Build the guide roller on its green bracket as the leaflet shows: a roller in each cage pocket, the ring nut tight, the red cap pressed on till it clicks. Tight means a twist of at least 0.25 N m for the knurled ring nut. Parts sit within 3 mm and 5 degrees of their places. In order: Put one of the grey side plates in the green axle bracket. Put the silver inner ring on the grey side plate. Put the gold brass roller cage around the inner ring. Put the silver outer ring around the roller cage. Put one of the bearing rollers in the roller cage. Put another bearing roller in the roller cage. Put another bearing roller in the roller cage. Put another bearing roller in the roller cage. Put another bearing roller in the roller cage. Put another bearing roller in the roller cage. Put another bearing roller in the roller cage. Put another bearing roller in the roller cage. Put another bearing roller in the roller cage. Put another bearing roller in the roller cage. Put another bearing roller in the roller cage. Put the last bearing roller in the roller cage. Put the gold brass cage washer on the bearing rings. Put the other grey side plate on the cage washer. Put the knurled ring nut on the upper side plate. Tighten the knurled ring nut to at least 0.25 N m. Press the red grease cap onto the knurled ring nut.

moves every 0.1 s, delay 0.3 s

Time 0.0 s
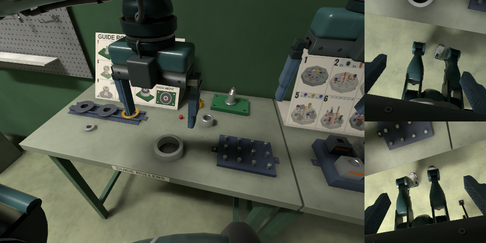C541 R557547310500600500596499471110e610505259 L490555310500600500596500472110e415513316 E517542

hold
B500501500
B501503500
B501506500
B502509501
B502512501
B503514501
B504517501
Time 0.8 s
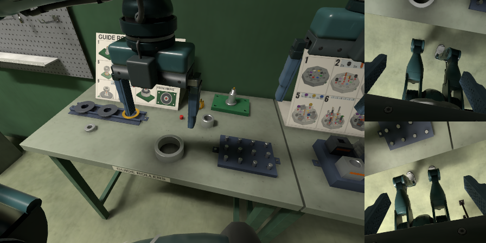C541 R557547310500600500596500471110e610505259 L490555310500600500596500472110e415513316 E517542

B505520502
B505523502
B505525502
B505528502
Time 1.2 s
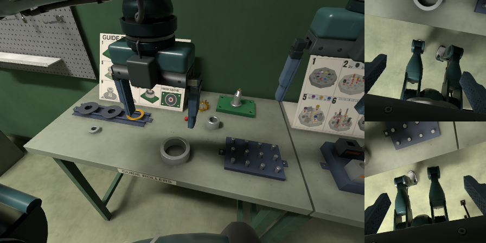C541 R557547310500600500596500471110e609505260 L490555310500600500596500472110e414513316 E517542

B506530502
B507531503
B507533503
B507535503
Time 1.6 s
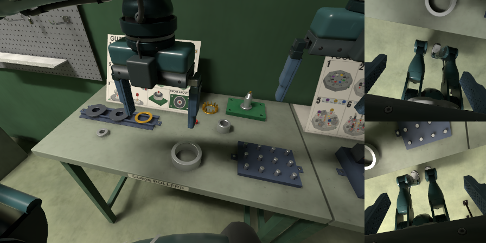C541 R557547310500600500596500471110e609505260 L490555310500600500596500472110e414513316 E517542

B508536503
B508538503
B508539503
B508540503
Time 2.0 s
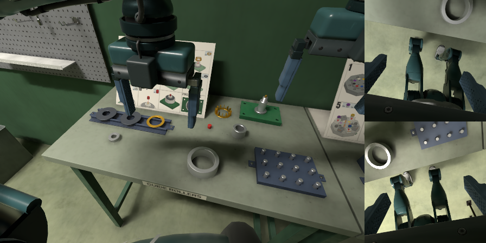C541 R557547310500600500596500471110e610505259 L490555310500600500596500472110e415513316 E517542

B509540503
B509541503
B509541503
B508541503
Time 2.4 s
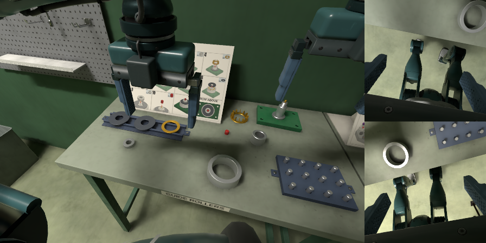C541 R557547310500600500596499471110e608505260 L490555310500600500596500472110e414513317 E517542

B508540503
B508540503
B509540503
B509539503
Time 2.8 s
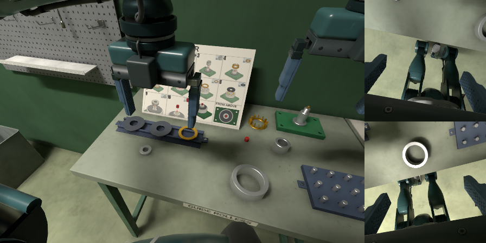C541 R557547310500600500596499471110e610505259 L490555310500600500596500472110e416513316 E517542

B508537503
B507536503
B507535503
B507533503
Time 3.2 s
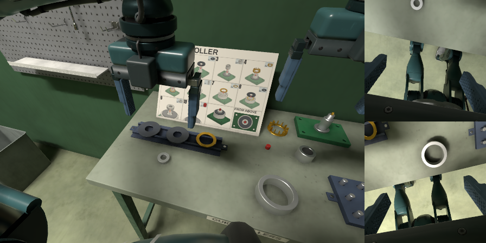C541 R557547310500600500596499471110e611505259 L490555310500600500596500472110e416513316 E517542

B507531503
B506529502
B505527502
B505525502
